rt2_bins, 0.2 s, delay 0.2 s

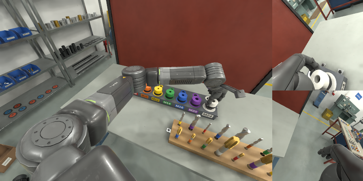R 328 -508 354, 0 0 -100, 100 0 0, 96, tips 15 -12 123, 21 106 124, 4 106 125, -13 107 122, -28 104 102. L 617 68 86, -1 0 -100, -96 29 1, 40, tips 16 -18 125, 24 -73 126, 6 -73 126, -10 -42 56, -22 -42 51. Base. Head 46 41. Camera 73 58 536, 50 54 -68, 71 -70 -3

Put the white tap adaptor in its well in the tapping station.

0 128 128 128 128 128 128 0 128 128 128 128 128 128 128 128 128 128 128 128 128 128 128 128 128 127 128 128 128 188 128 133 130 128 126 129 128 126 129 128 128 128 128 128 128 128 128 128 128 128
